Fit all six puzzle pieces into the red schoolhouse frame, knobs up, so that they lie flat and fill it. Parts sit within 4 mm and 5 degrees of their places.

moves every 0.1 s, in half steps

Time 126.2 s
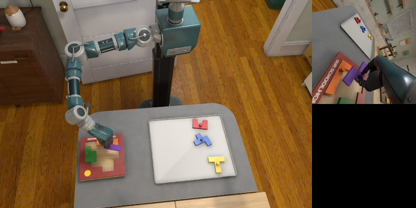C558 R444790374506593465600492496005t515530625i516556626m507544569r490541561l478540555e409734469

R435504514500462500500
R433508515501462502500
R437516514500464500500e518524460
R449524512500470500500e519524457
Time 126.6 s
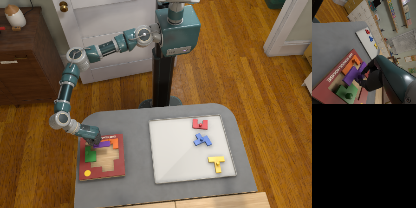C558 R430793377516593467597492523005t515530625i516556625m507544569r490541561l478540555e412738464

R473532508501482502500e516520467
R493536504
R501524504501498502500
hold
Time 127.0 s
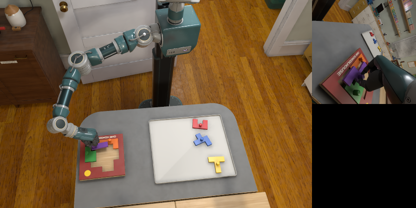C558 R428799377517593468596492528005t515530625i516556626m507544569r490541561l478540555e414741460

hold
hold
R500502500503508512500
R498506499506514521500
R500508500504512515500
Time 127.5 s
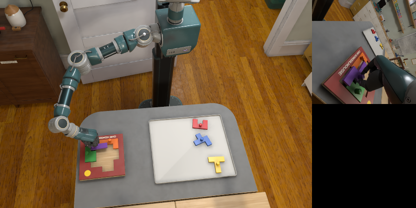C558 R427800377511595469597497525005t515530625i516556626m507544569r490541561l478540555e413740461

R501512502
R501514502
R501512502
R503510503498498501500
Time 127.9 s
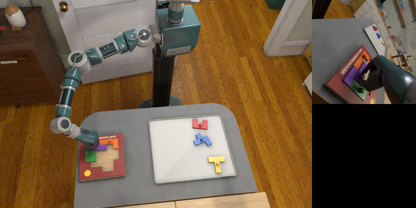C558 R427803377506595470598501521005t515530625i516556626m507544569r490541561l478540555e413740461

R501508504
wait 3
Rt500503499i500498499
R503496503t500499500i500499500
Ri500501500
Rt500498500i500502500
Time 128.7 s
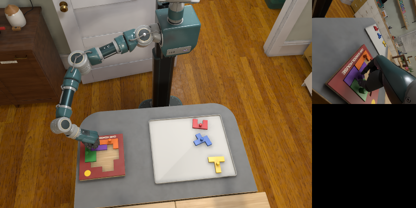C558 R427804377506595470598501522006t515529624i516557626m507544569r490541561l478540555e413741461

Rt500498500i500503500
R501492502t500497500
R501476502t500493500i499511500m500500502r500500502l500500502
R509458502t500489500i499515500r500499503l501499503
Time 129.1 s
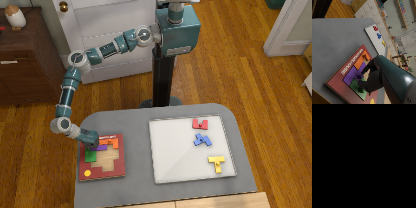C558 R426802377506595470598501522013t515525625i516562626m507544569r490541561l478540555e413740461

R539454499500498500500t500493500m500500502r500499503
R574458496t501498500m500500502r500500502l500499502
R595470490499496498500t500501500m500500503r500500502l500500502
R605484489499494498500t500501500
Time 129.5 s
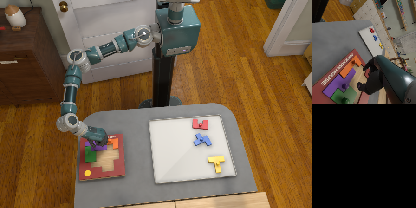C558 R437794375506595470597501523026t515518625i515574626m507544572r490541564l478539558e413739461

R607494489
R609496490498496499500m499500501
R609496490497494497500e519512465
R609498490499494496500m500500501
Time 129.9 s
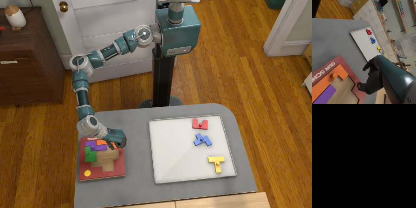C558 R463793372509595469596500527025t515519625i515574626m506544574r490540566l479539559e416742455

R609498488499494498500
R607500489498494499500
R607498489497494497500
R607498491
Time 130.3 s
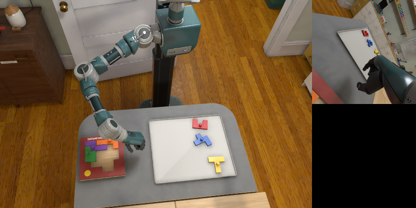C558 R483793370512594469595498531025t515519625i515574626m506543574r490540566l479539559e423746446

R607498491498496499500e543516453
R607498491498494499500e547512452
R609498488499494496500e554516449
R607498489499494496500e559516450
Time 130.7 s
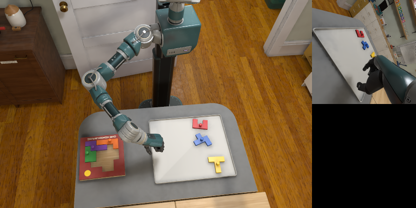C558 R509793367515594469594497535025t515519625i515574626m506543574r490540566l479539559e434750436

R607498489497494497500e563514451
R607498489498494499500e566512454
R609498490498494499500e572510455
R609498488497494497500e575508458
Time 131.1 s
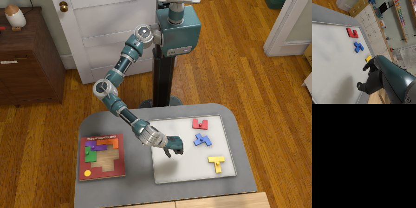C558 R532793364518594470592495539025t515519625i515574626m506543574r490540566l479539559e448752426

R607498489499494496500
R607500489499496498500
R607498489498496499500
R607498489497494497500
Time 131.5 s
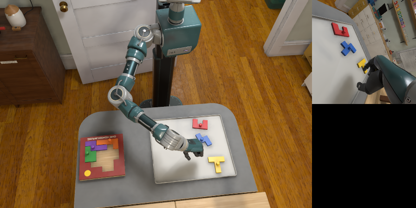C558 R552793361520593470590494542025t515519625i515574626m506543574r490540566l479539559e466753418

R607502491
R605508489498496499500e601494482
R597516491498496499500e597494489
R581526492498496499500
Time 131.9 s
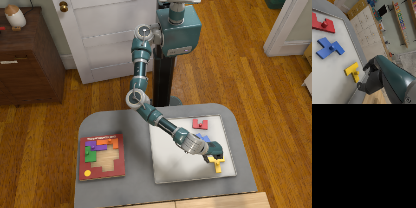C558 R574795358523593470589493546025t515519625i515574626m506543574r490540566l479539559e487753414

R551534496499498498500
R525532499
R507520502498500499500
hold
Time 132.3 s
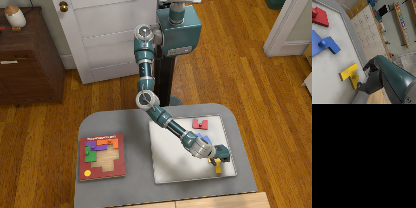C558 R584802357524592471588492547025t515519625i515574626m506544574r490540566l479539559e496755415

hold
R501500504500500500500
Rt500503500i500496500
R502508501t500506500i500494500
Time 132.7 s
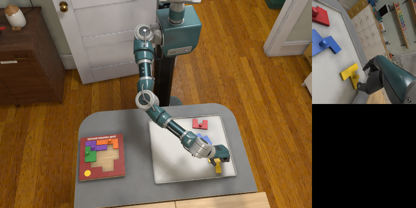C558 R584802357524592470588492547025t515519625i515574626m506543574r490540566l479539559e495755415

R502516501500502500500i500494500
R502522501t500505500i500494500
R501520502t500505500i500494500
R501516504t500505500i500493500
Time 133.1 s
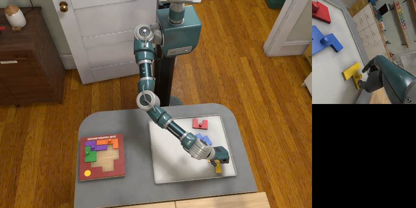C558 R584806357524592470588492546013t515526625i515565626m506544574r490540566l479539559e497757416

R501512504t500505500i501493500
R501506504t500505500i501493500
Rt500505500i501493500
Rt500503500i500496500
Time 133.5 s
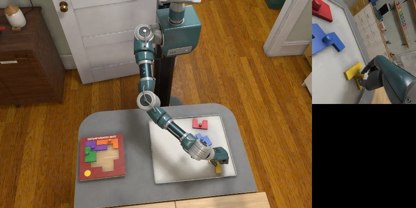C558 R584808357524592470588492546005t515531625i516558627m506544574r490540566l479539559e497758416

Rt500505499i500494498m500500499l500500499
Ri501494497m500500497r500500498l500500498
Rt501505498r500500497l500500497
R503496503i501495498m500500497r500500497
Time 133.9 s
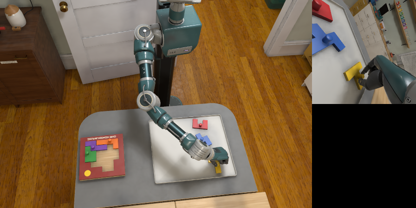C558 R584808357524592470588492546004t515531625i516557626m506544572r490540564l478540557e497758416

R501478504m500500497r500500497l501500498
R499456502500504500500
R487438504498516501500e459472489
R471434506498528501500
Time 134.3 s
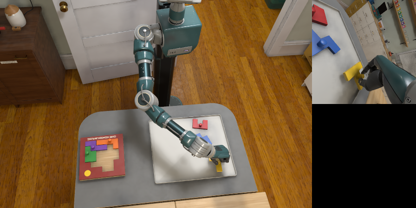C558 R583800357522592469590492542004t515531624i516557626m507544569r490540561l479540555e493755415

R448446506500536500500
R436464508500540500500
R429478507500540500500
R429486507500540500500
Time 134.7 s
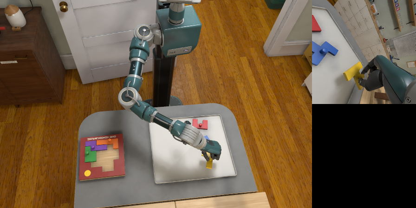C558 R570791358513592463598492516004t515531624i516557626m507544569r490540561l479540555e473750415

R431492507500540500500
R433496506500540500500e435486518
R435498506500540500500e441486519
R435498506500540500500
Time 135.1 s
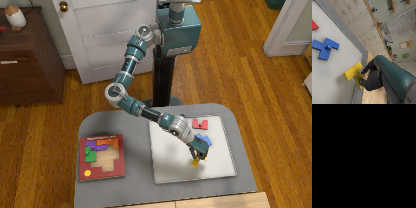C558 R555790358502592461599492487004t515531624i516557626m507544569r490540561l479540555e459748419

R437498505500540500500
R437500505500540500500
R437500505501540502500
R439498505501540502500
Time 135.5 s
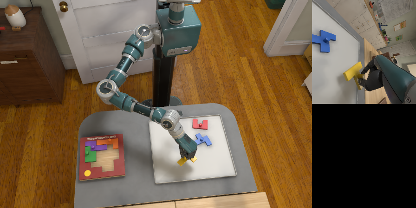C558 R542790359493592462592492463004t515531624i516557626m507544569r490540561l479540555e449748424

R441498504500540500500
R441498504500540500500
R441498504500540500500
R441498504500540500500
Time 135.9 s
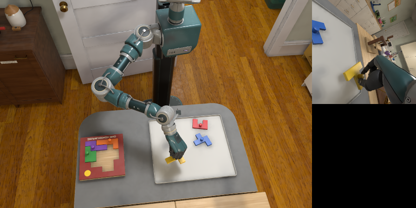C558 R527790359481593467575492435004t515531624i516557626m507544569r490540561l479540555e443748427

R441500504500540500500
R440498502501540502500
R443498504501540502500e488494508
R443498504499540502500e488492508
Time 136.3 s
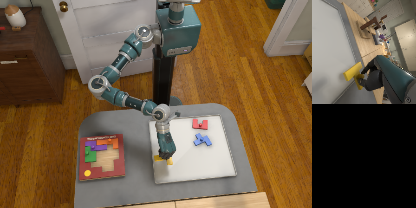C558 R513790360472593475553493415004t515531624i516557626m507544569r490540561l479540555e440748430

R441498504498540501500
R441498504500540500500
R440498502500540500500
R440498502501540502500
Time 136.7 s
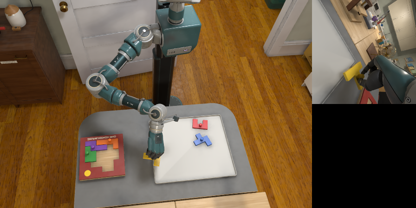C558 R502790360467593483529493405004t515531624i516557626m507544569r490540561l479540555e437748432

R440498502501540502500
R440498502500538500500
R438498503500540500500
R437498503501540502500
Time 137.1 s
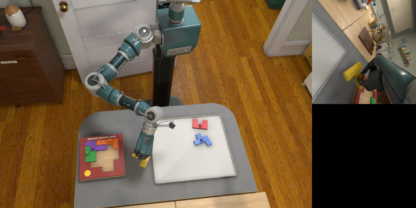C558 R488790361464593493501493400004t515531624i516557626m507544569r490540561l479540555e435748434

R437498503501540502500
R437498503498540501500e490492507
R435498504498538501500
R433496504501538502500
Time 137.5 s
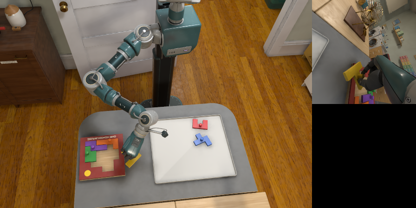C558 R472790361463593505469493405004t515531624i516557626m507544569r490540561l479540555e433747435

R432498502500540500500
R432498502500540500500
R430498503500540500500
R426500504501540502500
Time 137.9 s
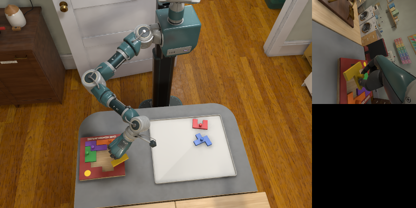C558 R457790362467593516442494419004t515531624i516557626m507544569r490540561l479540555e432747436

R423502505501538502500
R422506503498538501500
R426514504498536501500e497500503
R438524503500532500500e501498498
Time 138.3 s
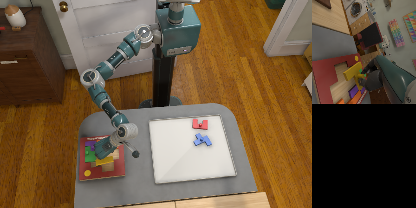C558 R441792362472593525422494438004t515531624i516557626m507544569r490540561l479540555e431747438

R463532502500520500500e505508496
R488536503499508502500e506514498
R501524504
hold
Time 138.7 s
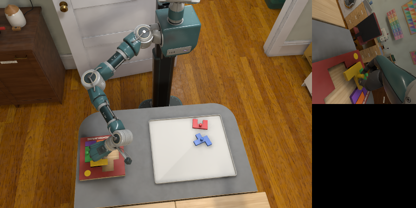C558 R436799362474593528416493446004t515531624i516557626m507544569r490540561l479540555e431748438

hold
R500502506498502494500
R498506507495506489500
R497512505
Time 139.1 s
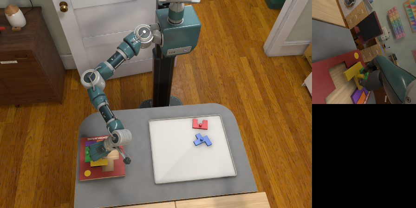C558 R435800363478594527415495447004t515531624i516557626m507544569r490540561l479540555e430749439

R499514504
R501514504
R501512502
R501510502
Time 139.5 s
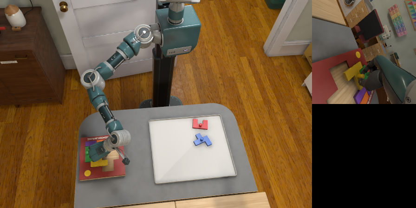C558 R435803363480594526415496448004t515531624i516557626m507544569r490540561l479540555e430750439

R499508502
hold
R501500502499500498500
Rt500505499i500496499m500500499r500501499l500501499
